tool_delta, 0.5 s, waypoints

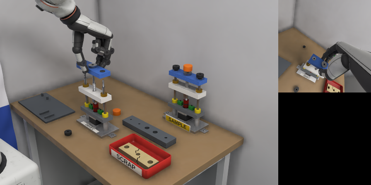R -162 411 1101, 0 100 -1, 75 0 67, 38, tips 22 37 176, 34 96 178, 9 96 178, -14 61 80, -31 59 72. Base. Camera 651, 0 42 91, 100 1 0

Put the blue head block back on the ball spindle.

R500500510500500500485t503534489i497483495m499483494r500500499l501500500 B500500500
